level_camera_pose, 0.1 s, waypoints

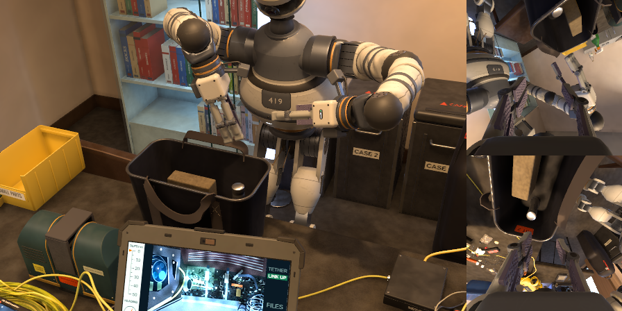R -29 600 1017, 31 95 -5, 14 0 99, 45. L 97 552 979, -66 37 66, -75 -32 -58, 65. Camera 900, -3 55 83, 100 5 0
R493650504531595495514500599045 L524638495434537566425468442065

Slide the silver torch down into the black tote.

done
